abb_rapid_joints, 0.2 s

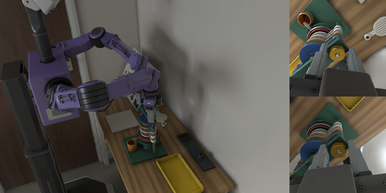R joints 149 60 29 118 -44 -88 100, 440 -303 247, 0 0 -100, -57 -82 0, 39. L joints 110 -11 74 70 -35 -95 -131, 447 -148 247, 0 0 -100, 82 58 0, 38. Torso joints 764. Base. Camera 94 -1236 974, 27 81 -52, 93 -36 -6
T_ROB_R: MoveAbsJ [148.8,59.9,29.0,117.6,-43.7,-87.6,100.2], vmax, fine, tool0;
T_ROB_R: g_MoveTo 38.9;
T_ROB_L: MoveAbsJ [109.9,-10.6,73.6,69.7,-35.5,-94.9,-131.2], vmax, fine, tool0;
T_ROB_L: g_MoveTo 38.1;
Set_torso [763.7];
Set_base [0.0,0.0,0.0];

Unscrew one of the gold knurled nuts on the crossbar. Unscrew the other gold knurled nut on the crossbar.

T_ROB_R: MoveAbsJ [148.5,60.0,28.8,117.7,-44.3,-87.1,100.0], vmax, fine, tool0;
T_ROB_L: MoveAbsJ [109.7,-10.7,73.4,69.7,-35.8,-94.5,-131.3], vmax, fine, tool0;
